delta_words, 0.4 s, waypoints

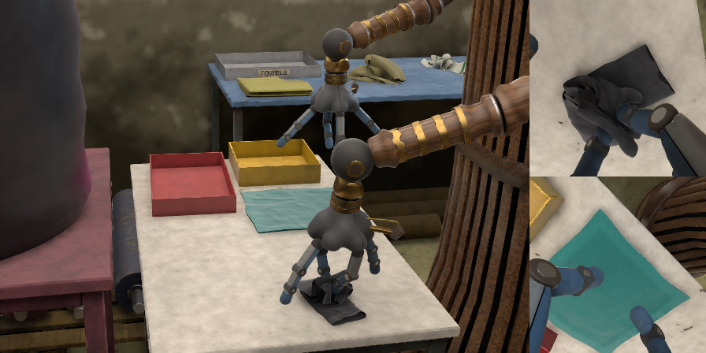R 196 646 1965, 0 100 0, 17 0 -98, 49, tips 0 -35 179, 146 0 157, 0 34 178, -146 0 157. L 150 746 1374, -8 99 12, 55 14 -82, 5, tips 0 11 180, 116 0 177, 0 -13 181, -117 0 176. Base. Camera 808, 0 35 94, 100 -1 0

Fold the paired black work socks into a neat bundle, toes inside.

R right 0 open 1t500500500i501500500m500500500r500500500 L right 19 down 1 near 29 tipaway 5 tipleft 3 close 5t500466475i499500500m500548460r501500500 B500500500
